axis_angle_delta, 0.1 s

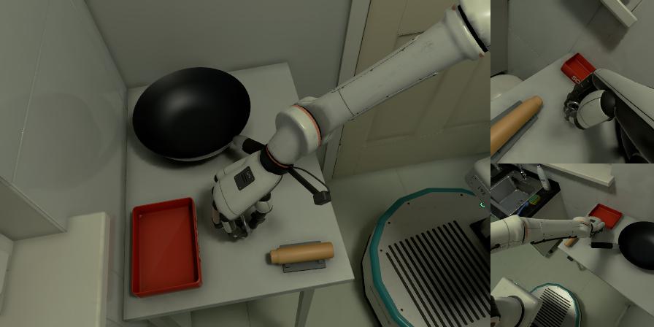R 694 -167 828, 0 1 -100, 100 0 0, 6, tips 21 53 176, 34 80 178, 8 81 176, -15 61 79, -31 60 72. Base. Camera 753 179 1611, -12 -53 -84, -94 33 -8

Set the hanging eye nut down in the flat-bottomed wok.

position: 0.0 0.0 -0.5; rotation: 0.29 -0.74 -0.61 0.2; gripper: 0.0; thumb: 0.1 0.1 0.0; index: -0.1 -0.1 -0.1; ring: 0.0 0.0 0.0; little: 0.1 -0.1 0.0
